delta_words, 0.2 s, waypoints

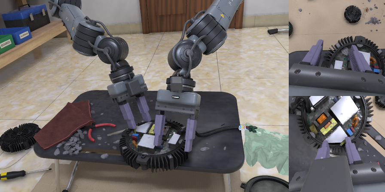R -57 404 617, 24 91 -33, -79 -1 -61, 40. L 26 394 493, -23 83 -51, -92 0 40, 64. Camera 726, -5 47 88, 99 11 0

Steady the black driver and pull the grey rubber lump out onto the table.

R left 1 down 7 away 1 tipaway 1 open 1 L left 1 down 5 away 1
